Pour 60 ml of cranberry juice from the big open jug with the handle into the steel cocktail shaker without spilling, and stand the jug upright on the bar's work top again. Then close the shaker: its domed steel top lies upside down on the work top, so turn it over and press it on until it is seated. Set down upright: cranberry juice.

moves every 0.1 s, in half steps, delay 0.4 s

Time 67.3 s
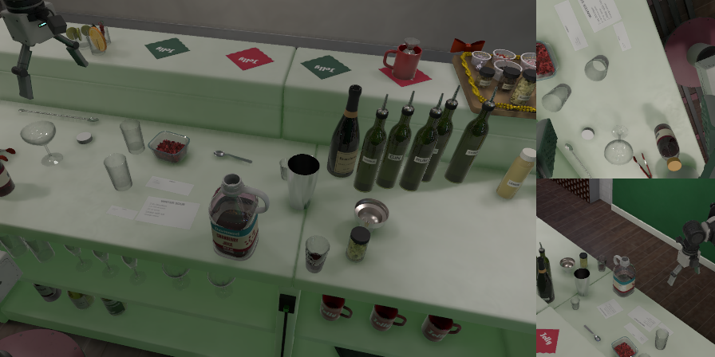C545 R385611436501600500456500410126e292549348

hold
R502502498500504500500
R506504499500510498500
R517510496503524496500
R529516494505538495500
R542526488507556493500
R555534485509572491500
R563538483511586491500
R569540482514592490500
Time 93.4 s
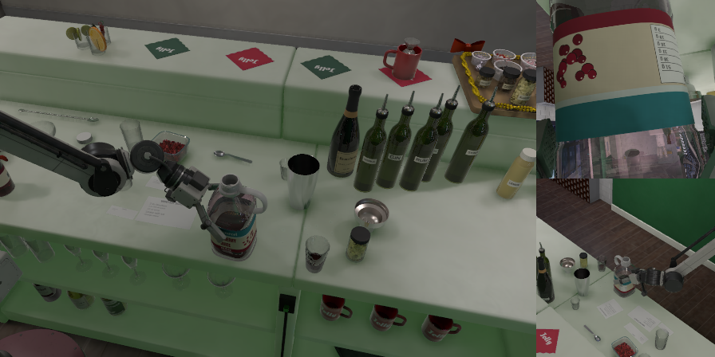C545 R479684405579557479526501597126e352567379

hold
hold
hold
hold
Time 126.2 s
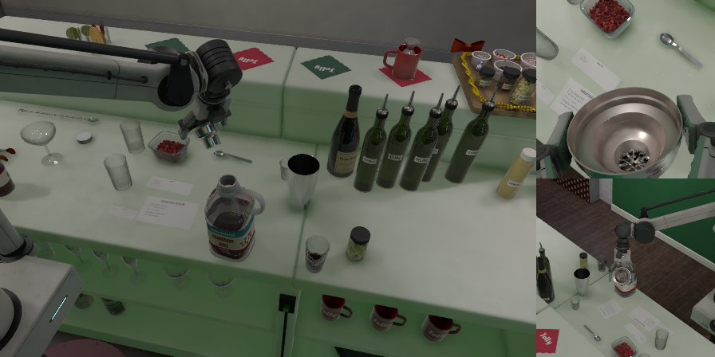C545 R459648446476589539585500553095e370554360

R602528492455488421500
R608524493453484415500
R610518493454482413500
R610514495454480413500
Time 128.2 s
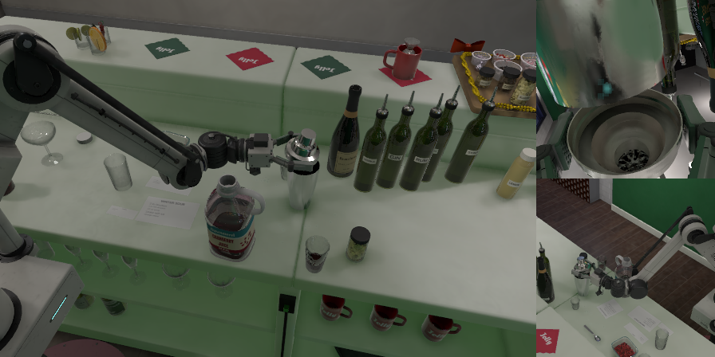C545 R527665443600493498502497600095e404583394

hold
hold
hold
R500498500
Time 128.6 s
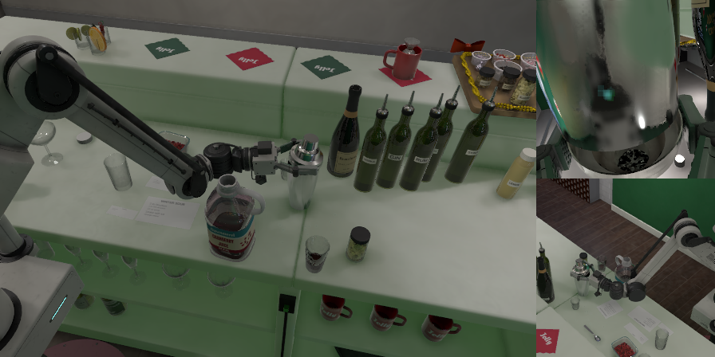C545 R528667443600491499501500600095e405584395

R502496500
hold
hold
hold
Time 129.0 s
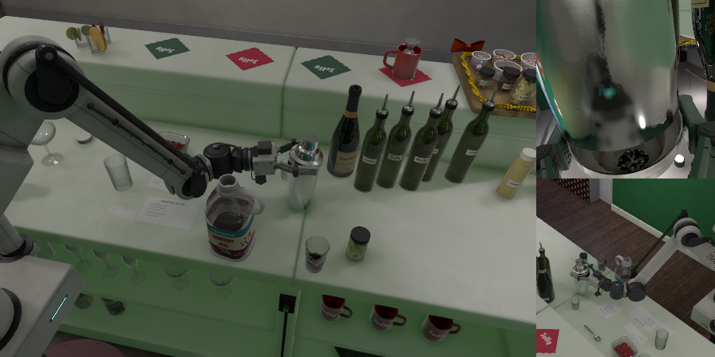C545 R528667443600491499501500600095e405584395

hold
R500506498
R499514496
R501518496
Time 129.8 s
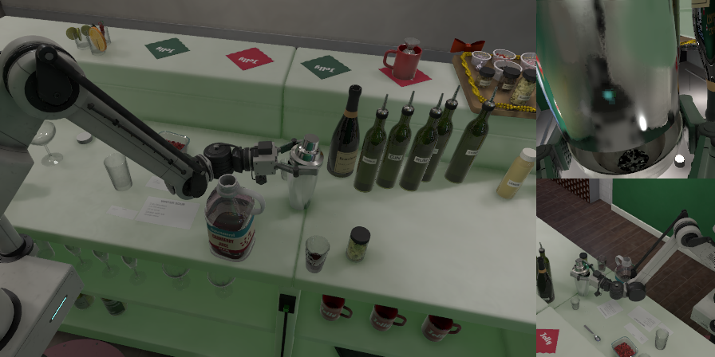C545 R529668443600491499501500600095e406585395

R492504499
R494502501500500498500
R496500501501500496500
R496500499499500494500
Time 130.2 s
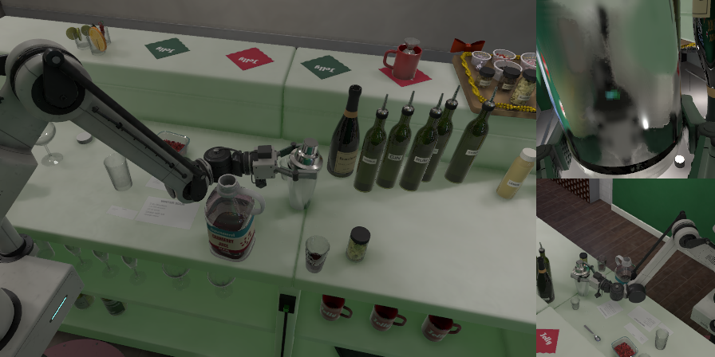C545 R528671442600491499501500600095e407586396

R498500500
R498500500499500494500
hold
R498502500501500494500
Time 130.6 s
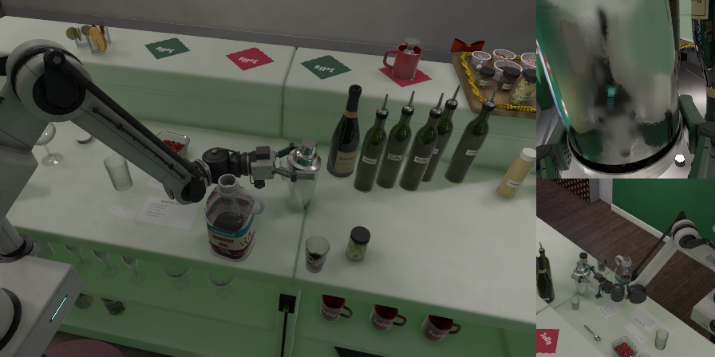C545 R527671442599490499501500600095e407587396

R500502500501500494500
R500502500501500494500
R500500500501500494500
hold
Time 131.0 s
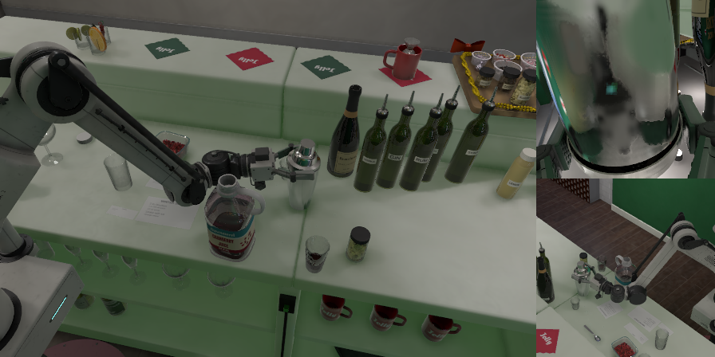C545 R527671442599487499501500600095e408588397

R498500500499500494500
hold
R498502500499500494500
hold
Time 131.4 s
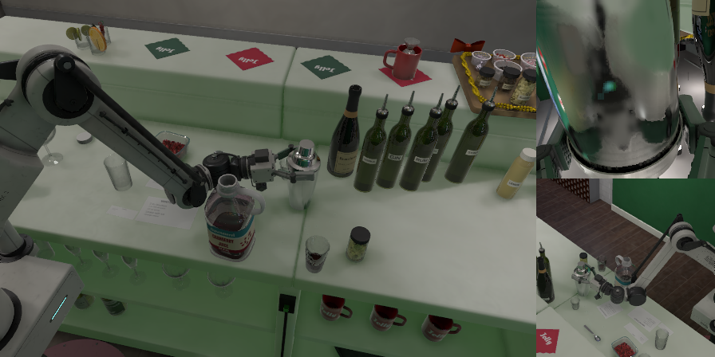C545 R527671442599484499501500600095e409590398

R500500500501500496500
R500500500
R500500500500500498500
hold
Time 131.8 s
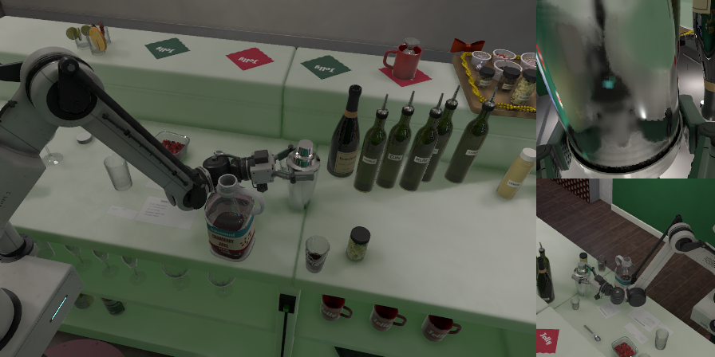C545 R527672442598481499501500600095e410591398

hold
hold
R500502500
R502504500
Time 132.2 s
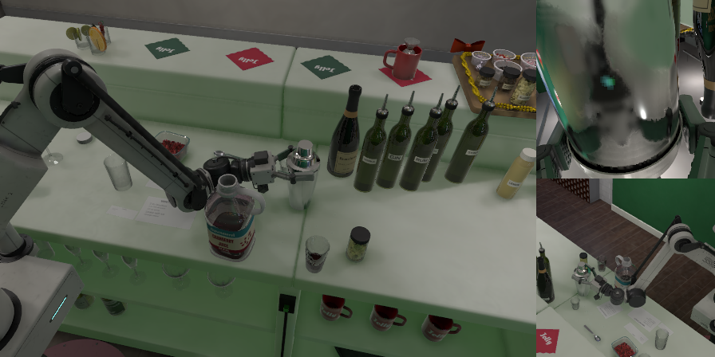C545 R527672442598480499501500600095e411592399

R502508498
R504512499
R502512500
R502512500
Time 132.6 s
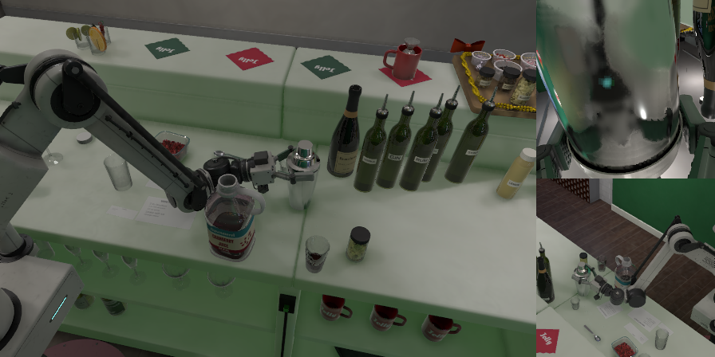C545 R527672442598479499501500600095e411592399

R502514500
R502518500
hold
R502520500
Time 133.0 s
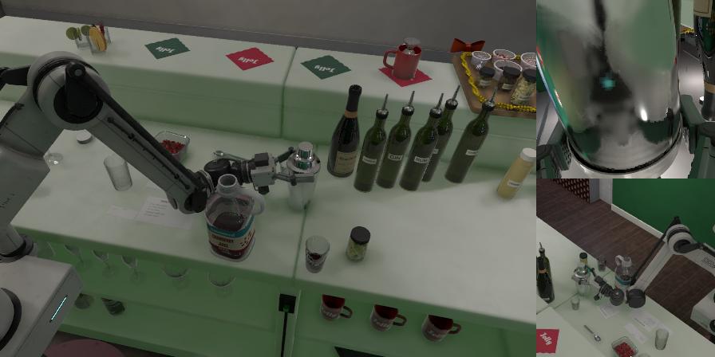C545 R527673442598479499501500600095e412593399

R502520500
hold
hold
hold
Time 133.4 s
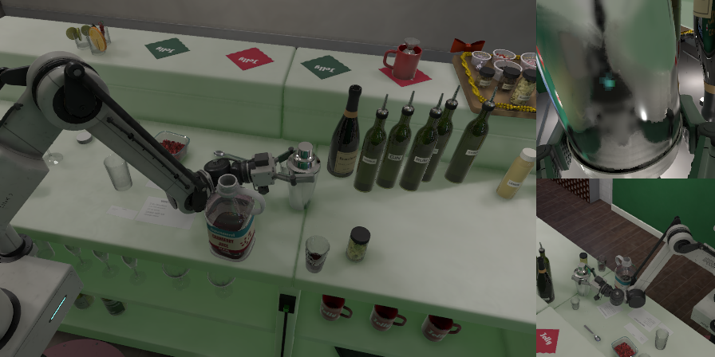C545 R527673442598480499501500600095e411593399

hold
hold
hold
R502512500
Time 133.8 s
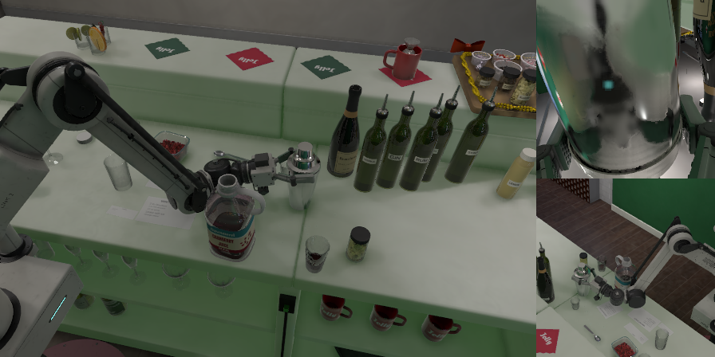C545 R527674442598480499501500600095e412594399

R502506500
R502500500
R502496500
R502490500
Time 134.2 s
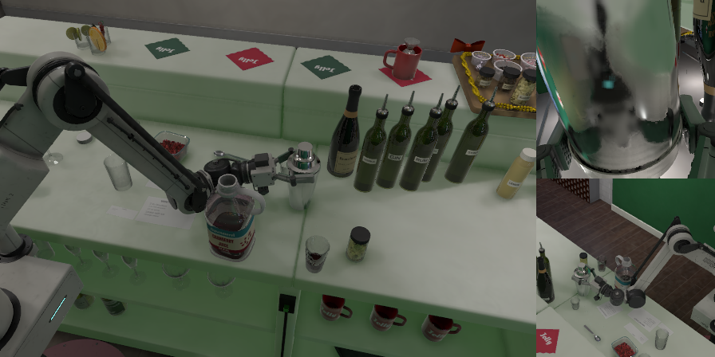C545 R527674442598480499501500600095e412594399

R502488500
R500488500
hold
hold
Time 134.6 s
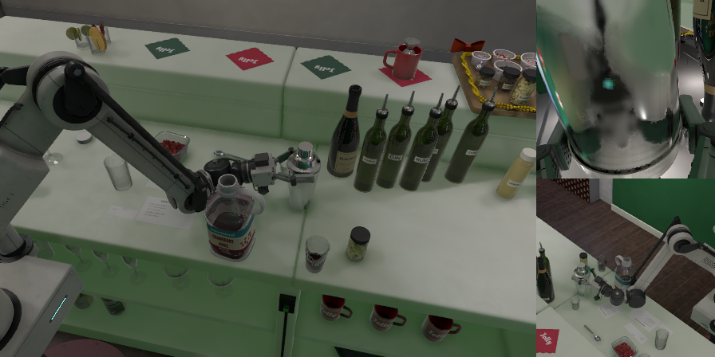C545 R527673442598480499501500600095e411593399

hold
hold
R500504500
R500508500
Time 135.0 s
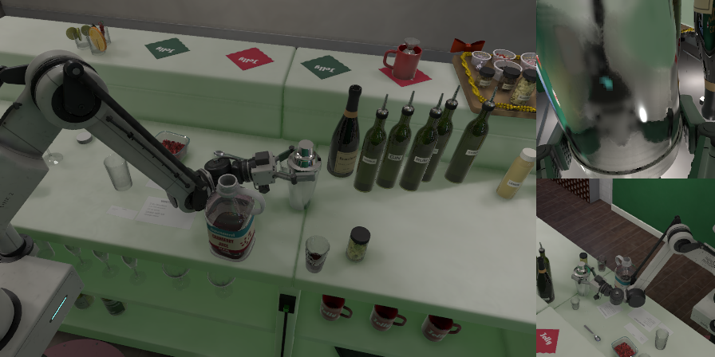C545 R527672442598479499501500600095e411592399

R500510500
R500510500
hold
R500504500500500500517
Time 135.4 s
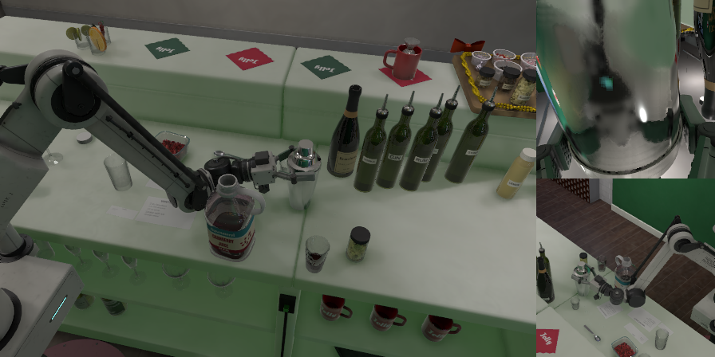C545 R527672442598479499501500600095e411593399

hold
hold
hold
hold
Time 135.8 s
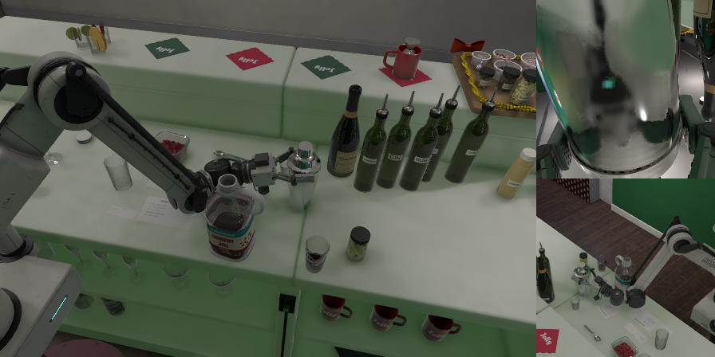C545 R527673442598479499501500600095e412593399

R492498499
R482492499
R462482501
R445470500500500502500
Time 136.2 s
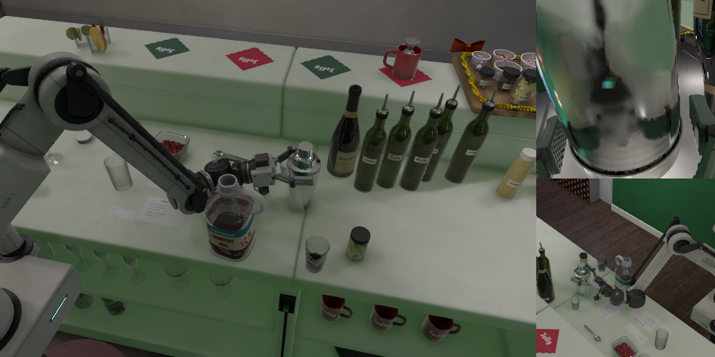C545 R527674442598479499501500600112e412594399

R431460500501500506500
R430452498500500512500
R437448501501500524500
R452446499499502534500
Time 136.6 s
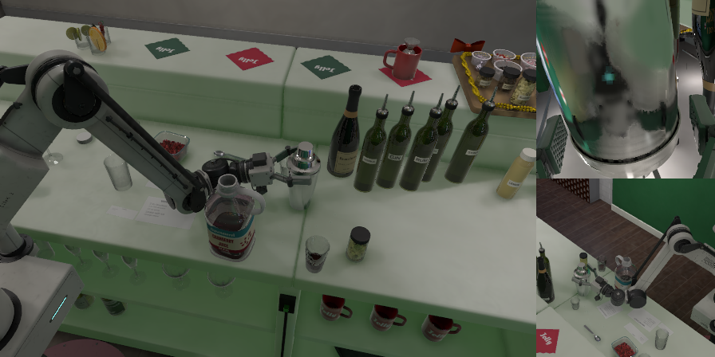C545 R524672443598479499501500600112e409591399

R462444501500502540500
R468446499500500542500
R472452500500500540500
R474458500501498536500
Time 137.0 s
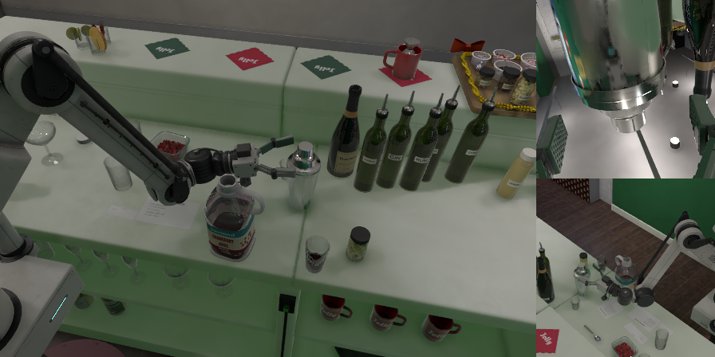C545 R514666442599485499501500600112e401582396

R480470501500498526500
R488478500499500518500
R494488499
R498494500499500504500
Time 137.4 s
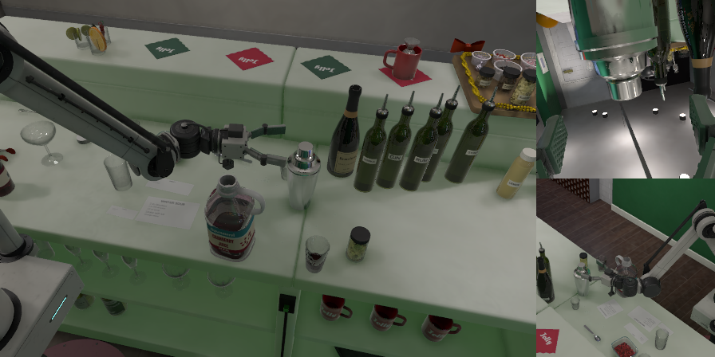C545 R508656442599510499501500600112e383565383

hold
R500500500
hold
hold
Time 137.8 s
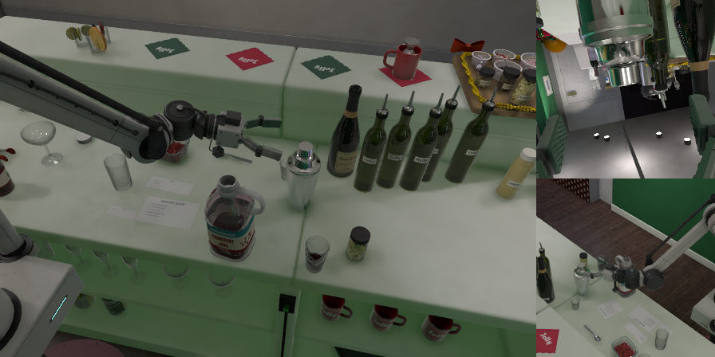C545 R506653442598520499501500600112e379562380

hold
R504504501501500496500
R508512501501500492500
R514524500501500482500
